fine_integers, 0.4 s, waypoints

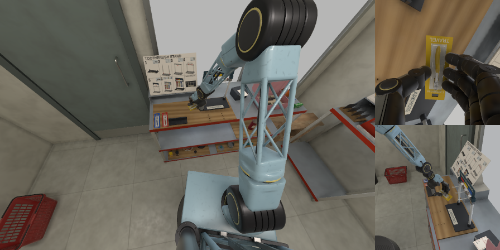R 730 239 113, 42 18 -89, 68 58 44, 21, tips 0 -23 175, 30 22 177, 0 21 178, -30 20 177. Base. Camera 11 213 843, 57 8 -82, 14 -99 0
73002,23875,11275,12117,25038,5123,2094,0,-2344,17549,3034,2166,17737,0,2080,17791,-3034,2031,17746,0,0,0

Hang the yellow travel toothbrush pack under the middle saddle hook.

73369,18681,12759,7545,23454,6454,594,0,-1328,17192,3034,1743,17627,0,1417,17520,-3034,1550,17585,-20,2,-1
